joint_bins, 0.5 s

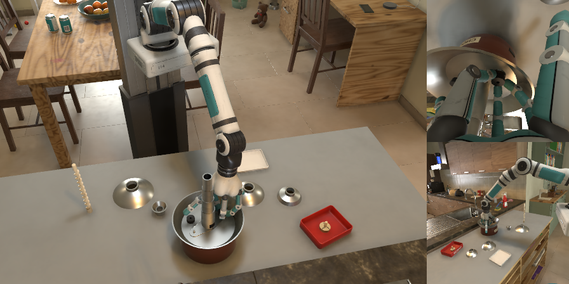R joints 7 61 73 -17 38 2, 740 -130 109, 14 -20 -97, 99 8 13, 21, tips 0 -18 146, 111 -36 131, 11 15 146, -11 15 147, -112 -36 130. Torso joints 839. Base. Camera 1384 -542 1096, -64 38 -67, 51 86 0

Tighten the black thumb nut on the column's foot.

113 163 65 96 207 228 9 128 124 131 124 129 131 130 130 130 126 131 131 132 130 131 128 128 128 128
